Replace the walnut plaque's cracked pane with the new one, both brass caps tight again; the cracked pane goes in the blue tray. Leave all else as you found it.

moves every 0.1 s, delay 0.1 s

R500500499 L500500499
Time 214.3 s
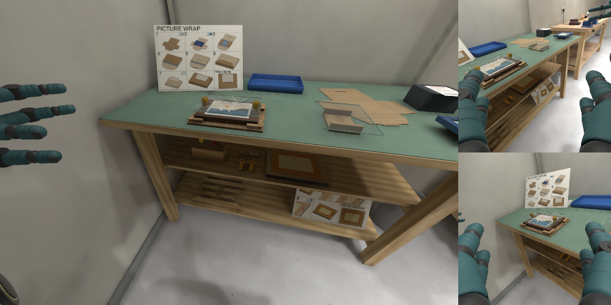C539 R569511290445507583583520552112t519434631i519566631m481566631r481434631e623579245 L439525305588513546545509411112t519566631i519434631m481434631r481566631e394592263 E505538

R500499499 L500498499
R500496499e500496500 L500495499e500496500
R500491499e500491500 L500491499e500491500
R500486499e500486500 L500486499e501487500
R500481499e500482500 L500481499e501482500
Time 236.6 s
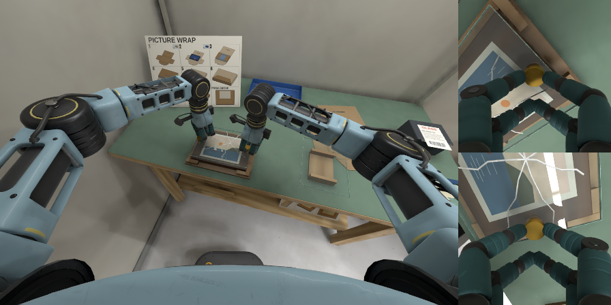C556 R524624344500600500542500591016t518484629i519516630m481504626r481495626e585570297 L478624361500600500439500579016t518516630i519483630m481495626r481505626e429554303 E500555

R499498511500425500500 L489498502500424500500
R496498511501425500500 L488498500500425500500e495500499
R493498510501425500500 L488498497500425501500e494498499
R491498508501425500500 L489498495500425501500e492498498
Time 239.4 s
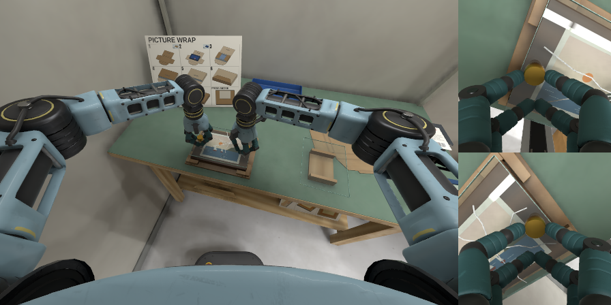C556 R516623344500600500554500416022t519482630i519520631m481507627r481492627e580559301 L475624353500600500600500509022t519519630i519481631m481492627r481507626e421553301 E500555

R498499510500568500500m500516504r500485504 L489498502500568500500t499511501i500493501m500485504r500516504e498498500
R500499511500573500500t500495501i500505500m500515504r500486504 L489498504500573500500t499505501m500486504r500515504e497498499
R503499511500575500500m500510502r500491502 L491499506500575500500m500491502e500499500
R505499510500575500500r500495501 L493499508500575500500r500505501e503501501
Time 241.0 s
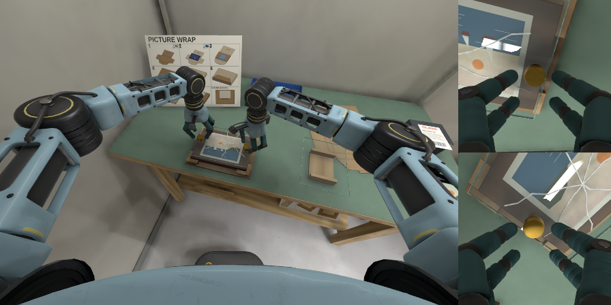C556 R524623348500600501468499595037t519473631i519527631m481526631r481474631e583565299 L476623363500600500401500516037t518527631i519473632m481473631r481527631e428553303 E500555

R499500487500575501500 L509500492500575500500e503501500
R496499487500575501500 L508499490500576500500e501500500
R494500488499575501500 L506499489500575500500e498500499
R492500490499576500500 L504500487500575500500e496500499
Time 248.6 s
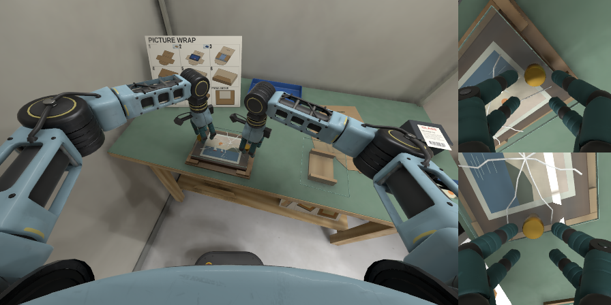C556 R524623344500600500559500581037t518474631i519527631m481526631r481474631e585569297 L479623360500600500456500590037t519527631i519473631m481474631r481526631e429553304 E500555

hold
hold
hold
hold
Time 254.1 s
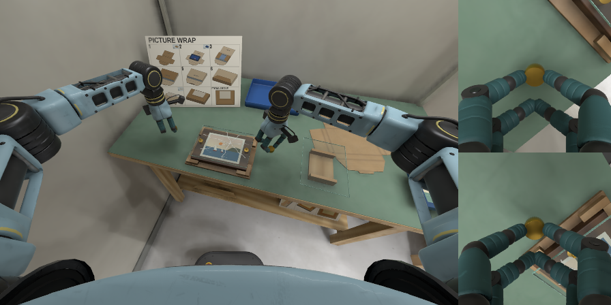C556 R541620345500600500410500456016t518484629i519516630m481505626r481495626e598559294 L442621366500600500534500406016t519516630i519484631m481496626r481505626e411552297 E500555

R514537500500531500500 L490537502
R507540499 L497533500
R502534499500505500500 L500525499
R501522498 L500515499
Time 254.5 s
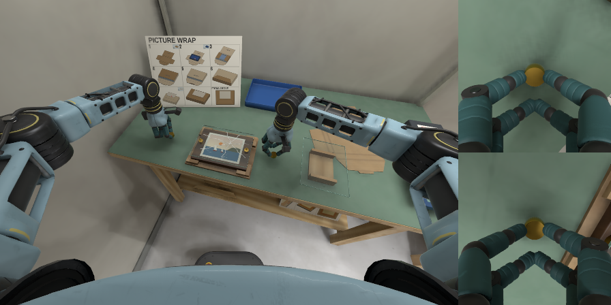C556 R546631346500600500400500498016t518484629i519516630m481505626r481495626e600564291 L437632368500600499513499401016t519516630i519484631m481496626r481505626e413558297 E500555

L500507498
L500501498501500500500
Rt501529484i499457465 Lt499471484i500544464
hold
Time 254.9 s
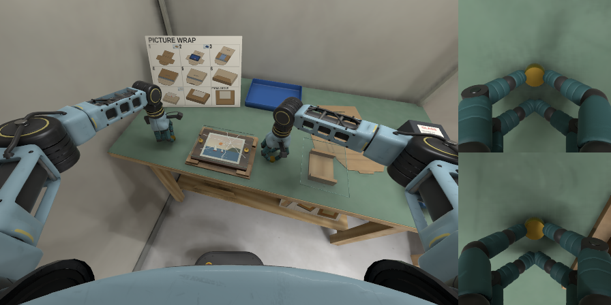C556 R546636345500600500400500499016t518484629i519516630m481505626r481495626e599567291 L437636368500600499513499401016t519516630i519484631m481496626r481505626e414560297 E500555

hold
hold
hold
R500499499
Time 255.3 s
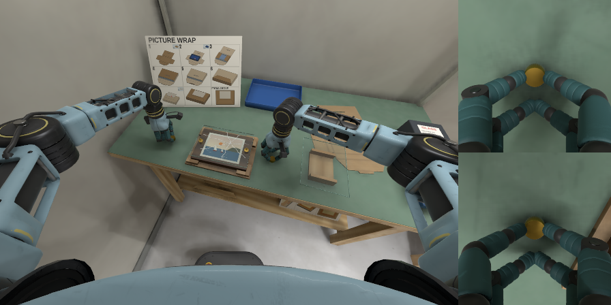C556 R546636345500600500400500499016t519484630i519516630m481505626r481495626e599567291 L437636368500600500513500401016t518516630i519484631m481495626r481505626e414560297 E500555

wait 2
Rt500515493i499474486m500483489r500517489 Lt500485494i500526486m500517490r500483490
Rt499500500i500499500m500499500r500499500 L501499498t501500500i500499500m500499500r500499500
Rt500498500i500502500m500502500r500498500 Lt500502500i500498500m500498500r500502500
Rt500496500i500504500m500504500r500496500 Lt500504500i500496500m500496500r500504500
Rt500490500i500510500m500514502r500487502 Lt499511500i500490500m500486502r500514502
Rt500487501i500512500m500517504r500483504 Lt500513500i500488499m500483503r500517503
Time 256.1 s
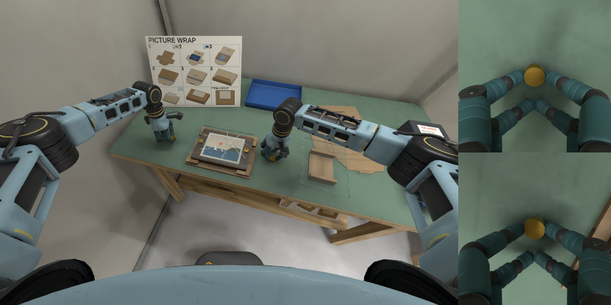C556 R546636345500600500400500499022t519481630i519519631m481507626r481492626e599567291 L437636368500600500513500401022t519519630i519481631m481492627r481507626e414560297 E500555

Rt500492501i500508500m500517504r500484504 Lt500508501i500491500m500483504r500517504
Ri500504500m500512503r500488503 Lt500502501i500496500m500488502r500512503
Rm500508501
Rr500496501 Lm500496501r500504501
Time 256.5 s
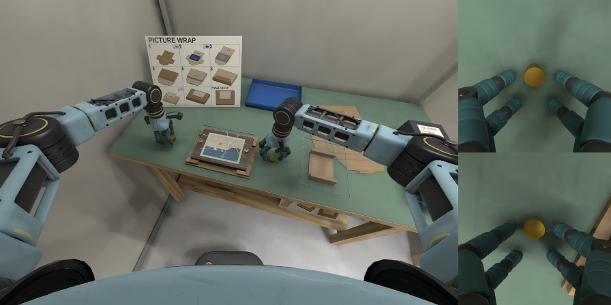C556 R546636345500600500400500499042t519471631i519529631m481524630r481476630e599567291 L437636368500600500513500401043t519530631i519471631m481475630r481525630e414560297 E500555

R500492499e499494503 L500495498
R500478499r500498500 L500489498
R499465499502506499500 L500481499r500501500e499489502
R496457498504515499500 L500475499
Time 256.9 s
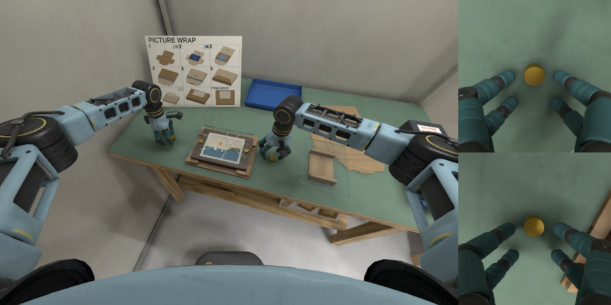C556 R546634346500600500400500499042t519471631i519529631m481528631r481472631e599565291 L437635368500600500513500401042t518529631i519471631m481471631r481528631e414559297 E500555

R493461497507527498500 L501469498501501500500
R490472497511538499500 L503465497502502500500
R488485497514547500500 L509467496506505500500
R487493497516551501500 L520474494511509501500
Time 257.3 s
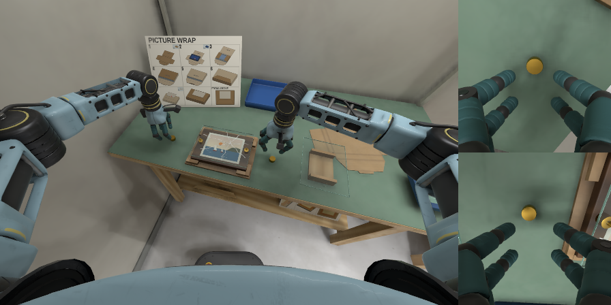C556 R544621345502600507403501525042t519471631i519529631m481529631r481471631e601561291 L438626368500600501512501401042t518529631i519471631m481471631r481529631e411554297 E500555

R487498497517552504500e495505502 L530484492517514501500
R486500497518552506500 L536493491521517502500
R486501497519551508500 L538500490522518503500
R486502497520550510500 L539503490522517504500
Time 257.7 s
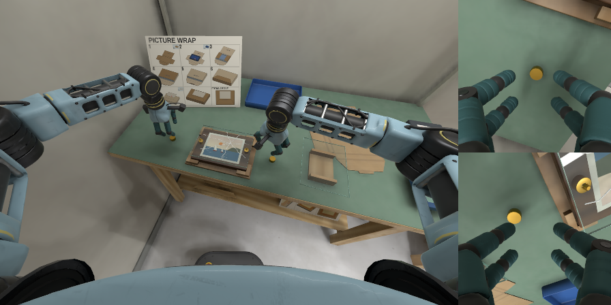C556 R540620345509597523434489574042t519471631i519529631m481529631r481471631e600562292 L446619367499598518499518402042t518529631i519471631m481471631r481529631e405551293 E500555

R487502497521549512500 L536503490521516504500e497500498
R487503497521547514500 L532503491519514504500
R489502497519541514500 L526502493515512504500
R491502497516532512500e492512500 L520501495511508503500
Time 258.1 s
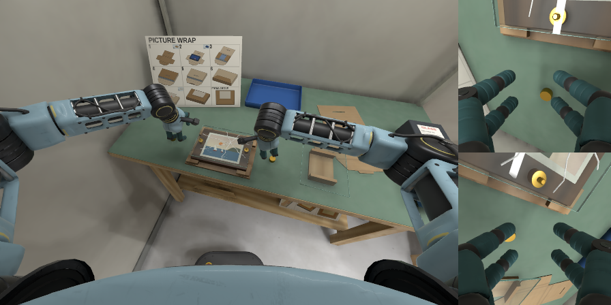C556 R535620345516590540493461592042t519471631i519529631m481529631r481471631e596569292 L459620364500590544477543413042t518529631i519471631m481471631r481529631e402551292 E500555

R494501498511522508500 L513500496507505502500
L507500497504503501500
L503500498
hold
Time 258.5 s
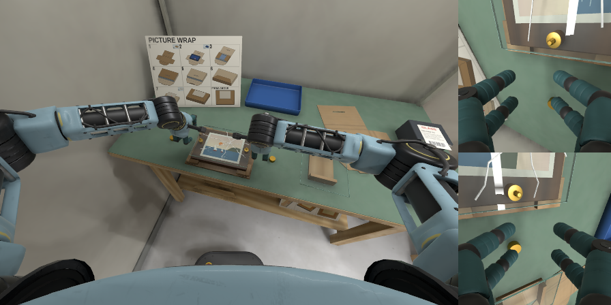C556 R533621345519587546518451585042t519471631i519529631m481529631r481471631e595571292 L463620363501586551471549418042t518529631i519471631m481471631r481529631e403551292 E500555

R500499499501500500500
hold
hold
R500508499t500505500i500496500m500496500r500505500 L500508499t500495500i500505500m500505500r500495500
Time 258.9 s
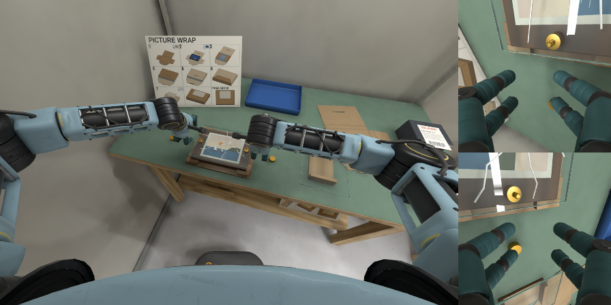C556 R533621345519586547519450584042t519471631i519529631m481529631r481471631e595571292 L463620363501586551471549418042t518529631i519471631m481471631r481529631e403551292 E500555

R500516499 L499516500
R499522499i500496500r500505500 L500522500t500495500m500505500r500495500
R498521499t500505500i500496500m500496500r500505500 L502520499t500495500i500504500m500505500r500495500
R496514500i500496500m500496500r500505500 L505514498500500499500t500495500i500504500m500505500r500495500
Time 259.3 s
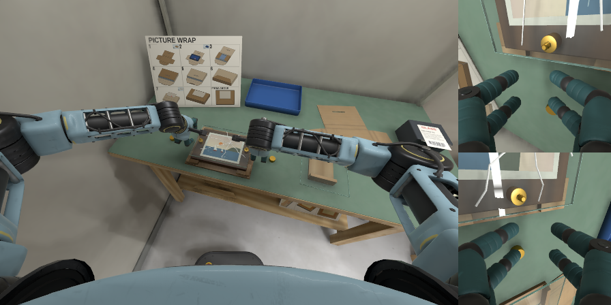C556 R533626345519586547519450584034t519476631i519525631m481525631r481475631e594574291 L463626364501586551471549418032t518523631i519475631m481476631r481524631e404554292 E500555

R494506500t500504500i500496500r500505500 L507506497t500495500i500504500m500505500r500495500
R493501501t500504500i500496500m500496500r500505500 L507501497t500495500i500504500m500505500r500495500
R493500501t500504500i500496500m500496500r500505500 L507500497t500495500i500504500m500505500r500495500
R495499500t500504500i500496500r500505500 L505500497t500495500i500504500m500505500r500495500
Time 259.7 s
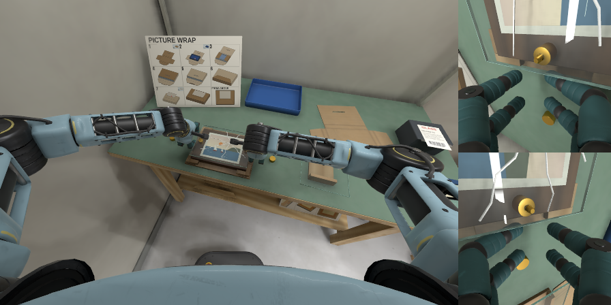C556 R531629345519586547519450584025t519480631i519521631m481522631r481480631e592575292 L465628363502586551471549418023t518518631i519479631m481481631r481519631e405555293 E500555

R496498500t500504500i500496500m500496500r500505500 L505498498t500495500i500504500m500505500r500495500
R497493500t500505500i500496500r500505500 L504493498t500494500i500505500m500505500r500495500
R497486500t500505500i500495500m500496500r500505500 L504486498t500494500m500505500r500495500
R498476501t500505500m500496501r500505500 L505476499500499500500t501493499i500506500m500505500r500495500e501489502
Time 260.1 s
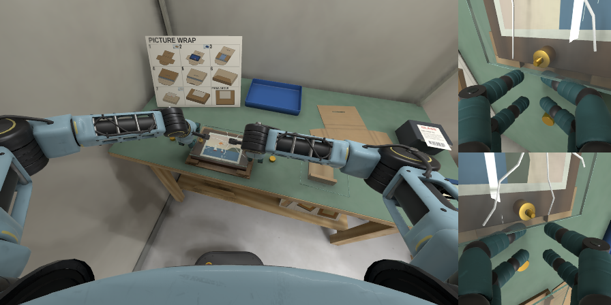C556 R531628346519586547518450585018t518483631i519518631m481517630r481486631e591575292 L466628363502586551471549418017t518514632i519481631m481486631r481514631e405555293 E500555

R501468505500500501500t500506499i500496500r500505500 L506468501500498500500t501493499i500505500m500505500r500495500e502484503
R510462520500496501500t500506499i500496500m500496500r500505500 L512463508500494500500t501494500i500505500m500505500r500495500
R521461537500492500500t500506500i500496500m500495500r500505500 L517461516500490500500t500496500i500505500m500505500r500495500
R530461553500488500500i500496500m500495500r500505500 L525461523500486500500i500505500m500504500r500496500
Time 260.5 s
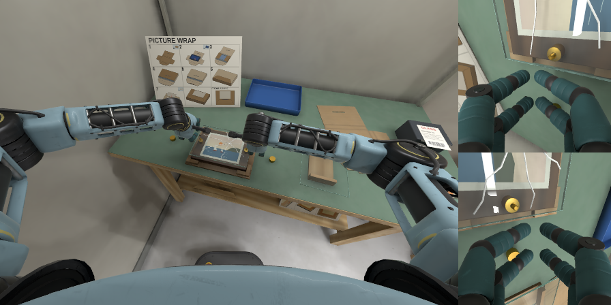C556 R531620348517586547517450585008t518489631i519513631m481514631r481491631e593571293 L467619364501586551472550418003t519506631i519487631m481492631r481508631e406551294 E500555

R535464560500485500500t500504500i500496500m500495500e512476502 L529463526500485500500i500505500
R532469555501486500500t500504500i500496500m500495500r500502500e509479502 L528470523500486500500i500506500
R525476542501489500500i500496500m500495500 L522477518500489500500t500494497i500509496m500510495r500490495
R514484525i500495500m500495500 L512485510t500485491i500522487m500524486r500476486
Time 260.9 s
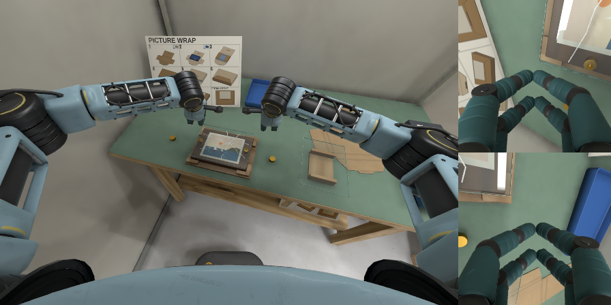C556 R541608366510587549504451587000t518494631i519509631m481509631r481495631e596563293 L475607372493586550486549414000t518505632i519491632m481493632r481507632e417548300 E500555

R505491511501497500500t500513494i500481491m500481490r500519490 L505492503501497500500t500477485i500532477m500534475r500466476
Rt500521487i500469480m500468479r500531479 Lt500469476i500543460m500544458r500456458
Rt500523485i500467477m500467476r500533476 Li500542461
Rt501524484i500465474m500465473r500535473 Lr500457459
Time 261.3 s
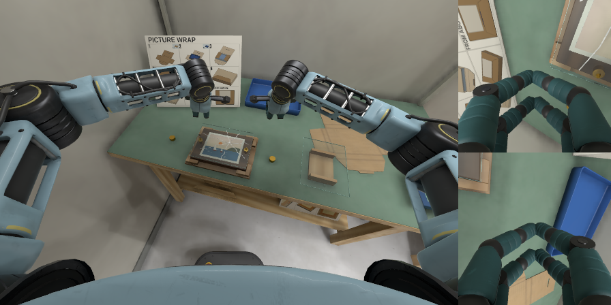C556 R544604373507587550499450587000t518496631i519507631m481506631r481496631e597561294 L479603375490586550491549413000t518503630i519493631m481495631r481505631e422546302 E500555

Rt501527480i500460466m500460465r500540465
Rt501528479i500459464m500459464r500540463
Rt500528479i500459463m500459463r500541462
Rt500529477i500457460m500458460r500542459 L499500499
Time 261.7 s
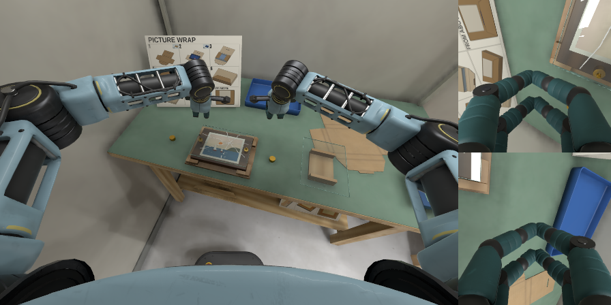C556 R544604373508586550499450587000t519498630i519506631m481505631r481496631e597561294 L479603375490586550491549414000t518502629i519493631m481495631r481504631e422546302 E500555

Ri500457459m500457459
hold
hold
L499499499
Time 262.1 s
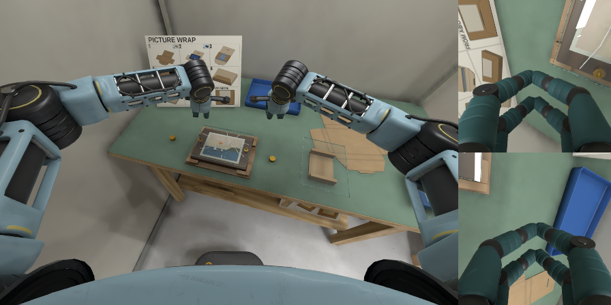C556 R544604373508586550499450587000t519498630i519506631m481505631r481496631e597561294 L479604375490586550491549414000t518502629i519493631m481495631r481504631e422546302 E500555

hold
hold
hold
R496506487501502501500 L493507495501503499500
R491514475502505501500 L486515490501506497500e477503491
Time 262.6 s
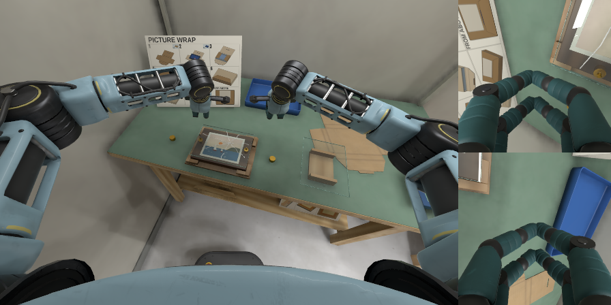C556 R544604373508586550499450587000t519498630i519506631m481505631r481496631e597561294 L478604375490586550491549414000t518502629i519493631m481495631r481504631e422546302 E500555

R484524460504509502500 L477525483502509494500
R480530451505511502500 L471530478503512492500
R478533446505512503500 L468533476503513492500
R479533447505512503500e497521494 L469533477504513492500
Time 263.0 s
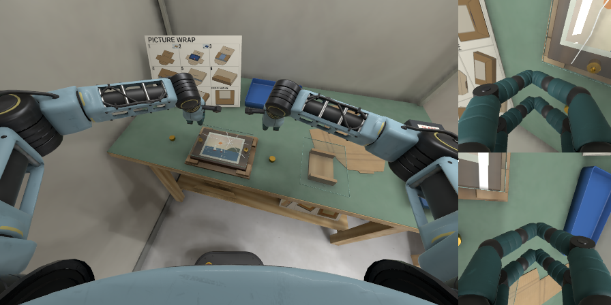C556 R539612360511584553509446584000t519498630i519506631m481505631r481496631e599567291 L471612370501585553485553416000t518502629i519493631m481495631r481504631e407550295 E500555

R482527455504510503500 L475528480503511493500
R487521466503508503500 L482520485503508495500
R492512480 L490511491
R497506490
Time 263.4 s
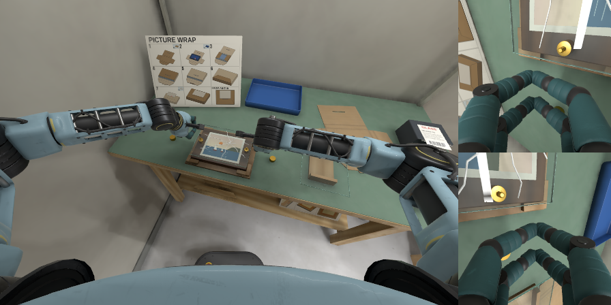C556 R534620347514582556519443580000t519498630i519506631m481505631r481496631e598572290 L464620365513582555480557420000t518502629i519493631m481495631r481504631e399553289 E500555

hold
hold
hold
hold
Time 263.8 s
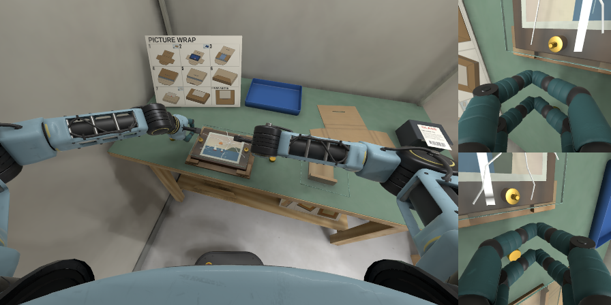C556 R533621345514582556521443579000t519498630i519506631m481505631r481496631e598573289 L463621364514582556479557421000t518502629i519493631m481495631r481504631e398554287 E500555

hold
hold
L501499499
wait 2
R500508499500501499500 L501508499500501499500
R499517499 L501517500
R498521499 L502522499
R497519499 L502519499
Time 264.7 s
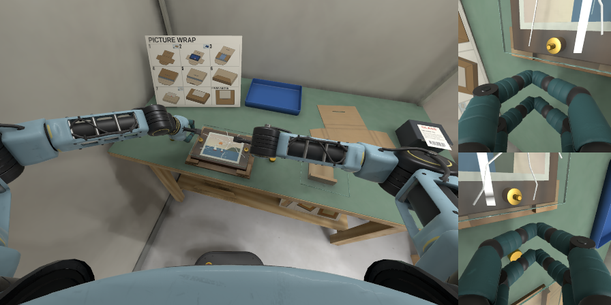C556 R533624345515582555521443579000t519498630i519506631m481505631r481496631e597574289 L463624364515582555479558421000t518502629i519493631m481495631r481504631e398555287 E500555

R496513500 L504512498
R494506500 L506505497
R493501501 L508501496
R493500501 L508500496
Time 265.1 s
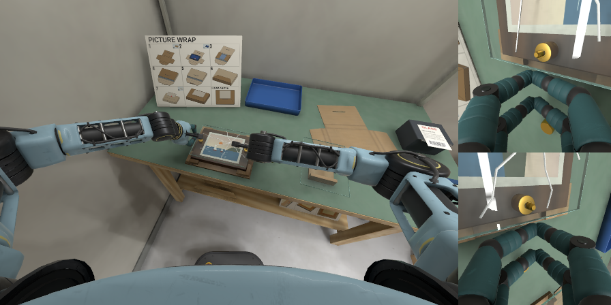C556 R532629345516582555521443579000t519498630i519506631m481505631r481496631e595576289 L464629364515582555479558421000t518502629i519493631m481495631r481504631e399558288 E500555

R494499501 L506500497
L505500498
R496499500 L505500498
Lt501471478
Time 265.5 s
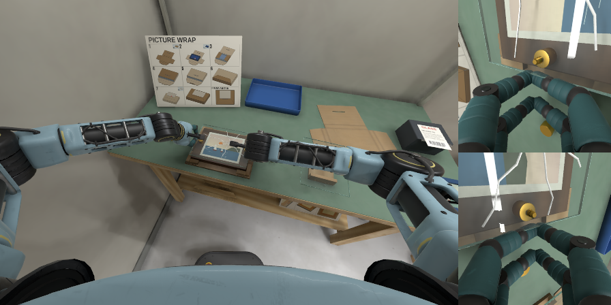C556 R530629346515582555521443579000t518498630i519507631m481505631r481496631e594577290 L465629363515582556478558421000t518502629i519493631m481495631r481504631e400558289 E500555

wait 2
R497495500 L505495498
R497490500 L505491498e502493503
R497485500 L505485498
R496481499 L505481497
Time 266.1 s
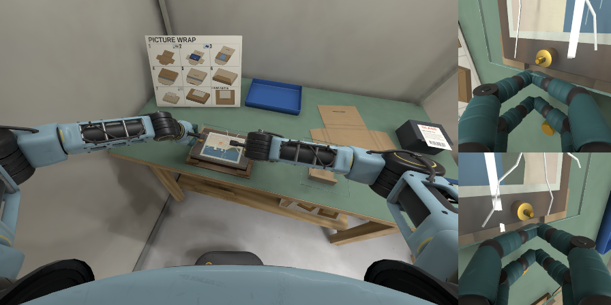C556 R530628346515582555521443579000t518498630i519506631m481505631r481496631e594576290 L466628363515582555478557421000t518502629i519493631m481495631r481504631e400557288 E500555

R496476499 L505476497
R496474499e497489507 L505474497
R497479500 L505479498
R497487499
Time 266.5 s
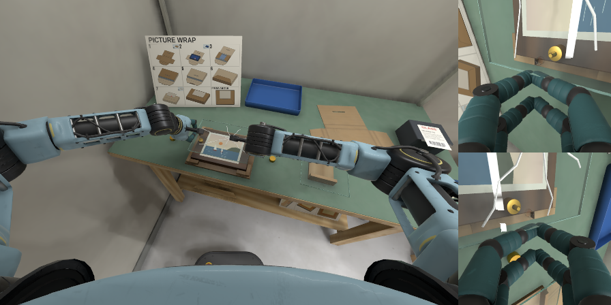C556 R530621346515582555521443579000t518498630i519506631m481505631r481496631e594574291 L465621363515582556478558421000t518502629i519493631m481495631r481504631e399554288 E500555

hold
hold
hold
R503492510500499500500 L510492504499498500500
R509486522500497500500 L515486511499496500500
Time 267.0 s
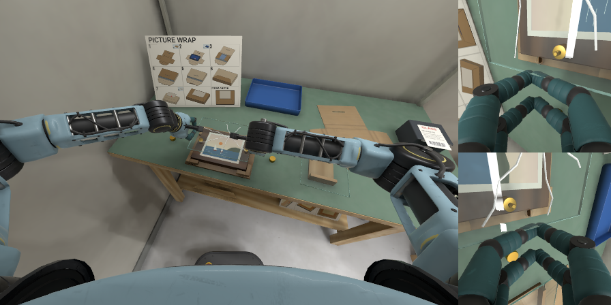C556 R530619346515582555521443579000t518498630i519506631m481505631r481496631e595572291 L466619363515582555478558421000t518502629i519493631m481495631r481504631e398553288 E500555

R518479536500494501500 L522479519500494500500
R523474544500493501500 L527474525500492500500
R526471548501492501500 L530471527500491499500
R525471547501492501500 L529471527500491499500
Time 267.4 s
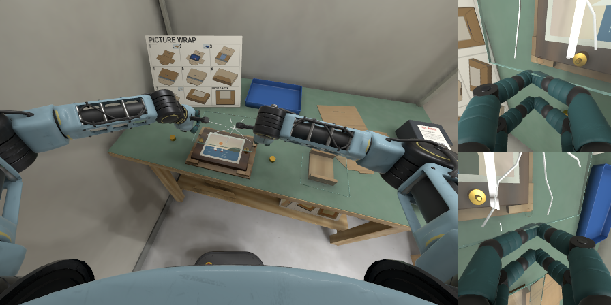C556 R536614355513582555516443581000t518498630i519506631m481505631r481496631e598569291 L470614369512582556483557420000t518502629i519493631m481495631r481504631e404552293 E500555

R520475540501493501500 L525475522501493499500
R514480530501494501500e500487504 L520480516501494500500
R507487518 L513487508
hold
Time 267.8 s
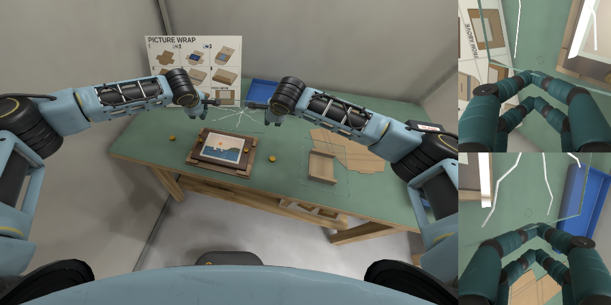C556 R544606369507582556510443582000t518498630i519506631m481505631r481496631e600564291 L477606378507582556490557418000t518502629i519493631m481495631r481504631e414549298 E500555

L505497499
L504498498
hold
hold
B502499499
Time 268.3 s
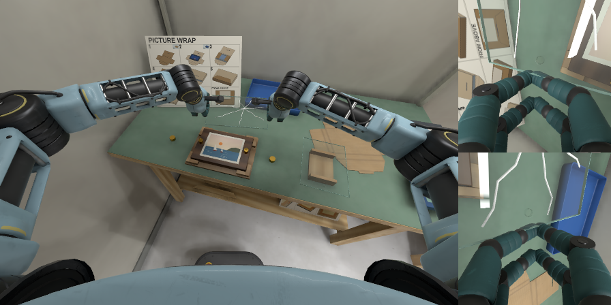C556 R545605372506582557509443582000t518498630i519506631m481505631r481496631e600563291 L478605379506582557491557418000t518502629i519493631m481495631r481504631e416549299 E500555

B509496496
B518491492
B528486487
B536482484
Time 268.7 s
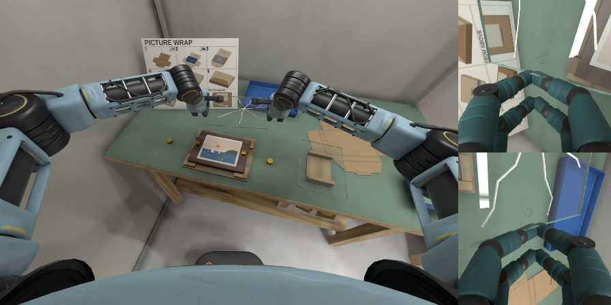C555 R546604373507582557508442581000t518498630i519506631m481505631r481496631e600563292 L479604380506582557491557419000t518502629i519493631m481495631r481504631e416549299 E500555

B543479481
B547477479
B549476477
B550475477
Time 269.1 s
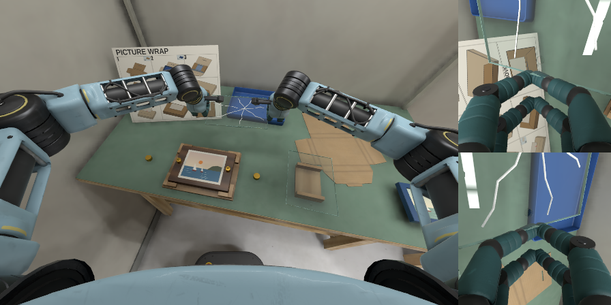C556 R545605372506582557508443582000t518498630i519506631m481505631r481496631e598563289 L478605379506582557491557418000t518502629i519493631m481495631r481504631e414549296 E500555

B548476478
B545478480
B539481482
B532484485
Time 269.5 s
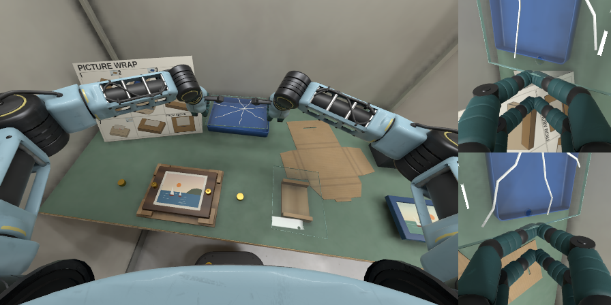C556 R545605372506582557509443582000t518498630i519506631m481505631r481496631e598563289 L478605379506582557491557418000t518502629i519493631m481495631r481504631e414549296 E500555

B523488489
B514493494
hold
hold
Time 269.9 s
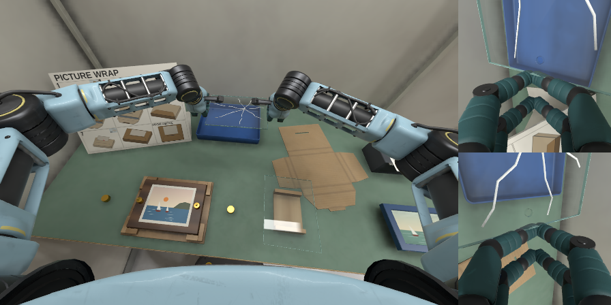C556 R545605371506582557509443582000t518498630i519506631m481505631r481496631e600563290 L478605378506582557491557418000t518502629i519493631m481495631r481504631e414549298 E500555

hold
hold
hold
hold
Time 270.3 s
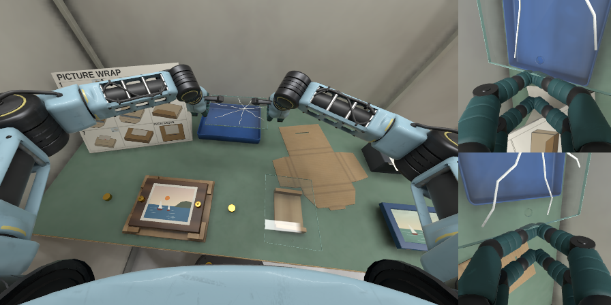C556 R545605372506582557508443581000t518498630i519506631m481505631r481496631e601563291 L478605379506582557491557418000t518502629i519493631m481495631r481504631e416549300 E500555

hold
hold
hold
hold
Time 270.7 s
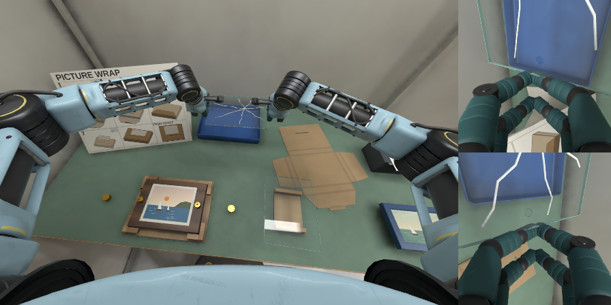C556 R545605372506582557509443582000t518498630i519506631m481505631r481496631e600563291 L478605379506582557491557418000t518502629i519493631m481495631r481504631e416549299 E500555

hold
R493508509 L501508509
R490517519500501500500 L498517520
R487528530 L495528531500501499500
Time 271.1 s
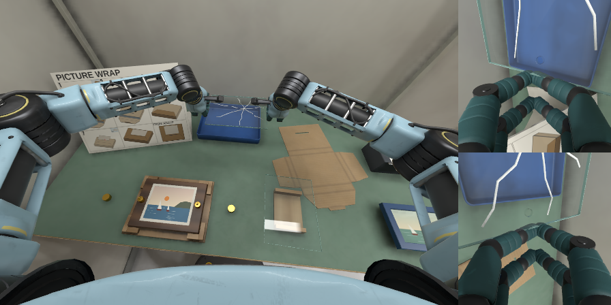C556 R545606374506582557509443582000t518498630i519506631m481505631r481496631e600563292 L478606381506582557491557418000t518502629i519493631m481495631r481504631e416549300 E500555

R485533537500501500500 L493533538
R485537537 L493538538
R486539532 L494539534
R488538522 L496537523
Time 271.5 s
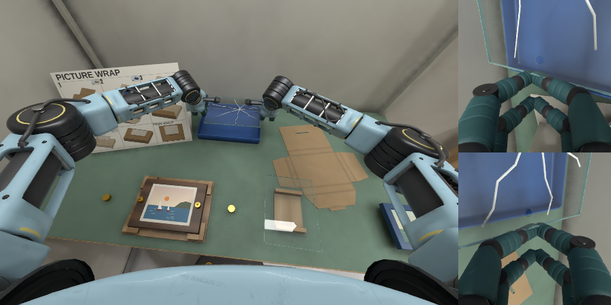C556 R542618386507583556509444582000t518498630i519506631m481505631r481496631e589567296 L475618393507583556491556418000t518502629i519493631m481495631r481504631e424556302 E500555

R491535513 L499534513
R493531505 L501531504
R494528500 L502528500
R495523498 L503523498
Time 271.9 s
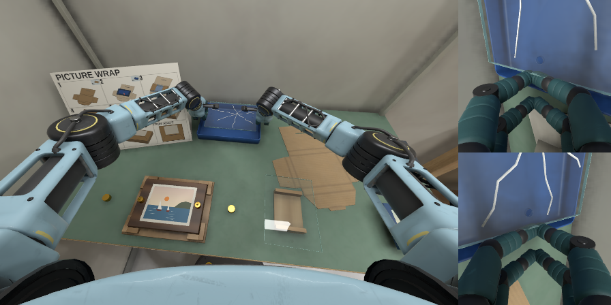C556 R540630391507583556509443582000t518498630i519506631m481505631r481496631e580571298 L473630398507582556491557418000t518502629i519493631m481495631r481504631e433563302 E500555

R496518498 L503518498
R497510498 L502510498501500502500
R499504498 L500504498501500504500
R501500498e498497502 L499499498501500509500
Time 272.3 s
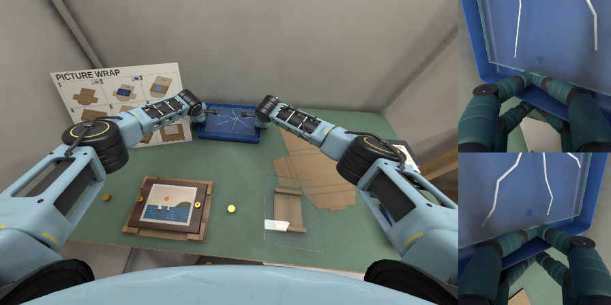C556 R540636391507582556509443582000t518498630i519506631m481505631r481496631e578574297 L473636399506582557490557418000t518502629i519493631m481495631r481504631e436567302 E500555

R502497498 L498495498502500512500
R502486498 L498485498502500512500
R502473497 L499475498501500509500e502484505
R502463491 L500467495
